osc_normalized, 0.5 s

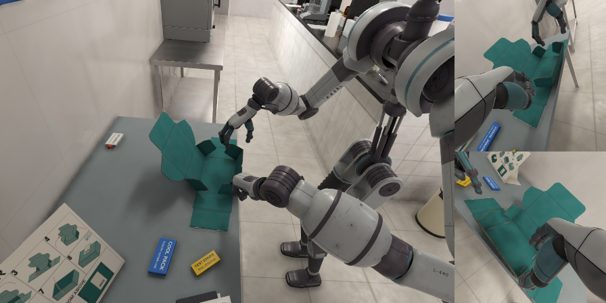R 515 -79 925, -4 -2 -100, 94 34 -4, 82, tips 21 8 153, 30 109 155, 6 112 155. L 505 252 912, 6 -6 -100, -63 77 -9, 0, tips 44 -96 117, 40 -136 150, 8 -50 80. Base. Camera 605 800 1575, -4 -78 -63, -100 -1 8

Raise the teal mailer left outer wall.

[-0.034, 0.178, -0.002, 0.017, -0.064, -0.251, 0.14, 0.000, 0.051, 0.000, 0.000, -0.075, 0.000, 0.000, -0.101, 0.000, 0.000, 0.000, 0.000, 0.000, 0.000, 0.000, 1.00, 0.000, 0.000, 0.000, 0.000, 0.000, 0.000, 0.000, 0.000, 0.000, 0.000, 0.000, 0.000]
